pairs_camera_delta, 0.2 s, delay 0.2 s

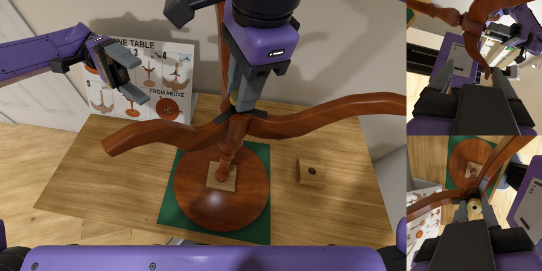R 60 -66 313, -1 53 85, 27 82 -51, 31. L -135 -108 395, 75 55 -36, 5 -60 -80, 80. Base. Head 0 58. Camera 639, 0 -53 -85

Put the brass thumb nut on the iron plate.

R: position x=-2 y=+4 z=-1 rotation rx=+0.8 ry=+32.2 rz=+51.8 grip=-31 | L: position x=+0 y=+0 z=+0 | base forward=+0 left=+0 turn_left=+0.0
